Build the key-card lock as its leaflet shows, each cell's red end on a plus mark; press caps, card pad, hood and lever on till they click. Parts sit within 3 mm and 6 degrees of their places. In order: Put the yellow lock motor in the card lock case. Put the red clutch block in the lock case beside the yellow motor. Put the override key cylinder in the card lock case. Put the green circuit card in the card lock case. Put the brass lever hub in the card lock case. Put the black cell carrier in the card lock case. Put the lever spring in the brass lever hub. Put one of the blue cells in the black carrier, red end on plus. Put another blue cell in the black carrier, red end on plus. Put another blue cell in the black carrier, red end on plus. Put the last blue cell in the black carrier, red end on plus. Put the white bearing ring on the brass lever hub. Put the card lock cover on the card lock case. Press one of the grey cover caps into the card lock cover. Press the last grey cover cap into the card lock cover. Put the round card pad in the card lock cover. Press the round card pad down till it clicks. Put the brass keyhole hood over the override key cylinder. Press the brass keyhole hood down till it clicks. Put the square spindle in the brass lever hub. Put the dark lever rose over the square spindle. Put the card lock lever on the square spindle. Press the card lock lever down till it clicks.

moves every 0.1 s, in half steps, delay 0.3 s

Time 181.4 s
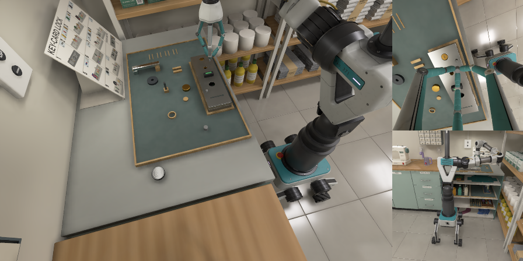C557 R509632426498600497582500443011t500487699i511506699m491505699e559589496

hold
R503498500
R503504506
R504510513
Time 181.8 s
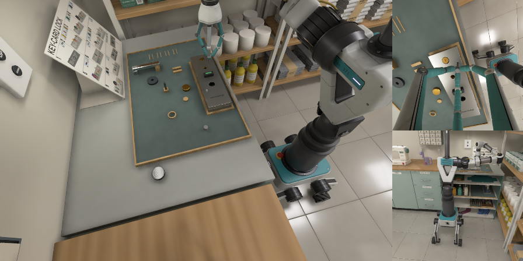C557 R508634428498600498582501442011t500487699i511506699m491505699e559590497

R504510510
R503506506
R503502500
R503502500
R504504499i488491495
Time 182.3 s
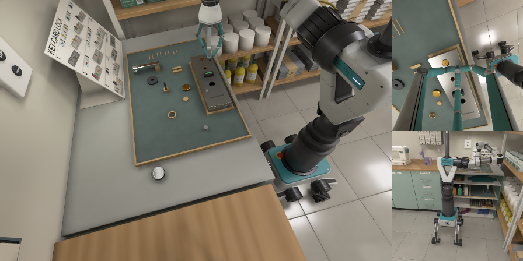C557 R508635429498600498582501442011t500487699i511506699m491505699e561591497

R503504497
hold
hold
hold
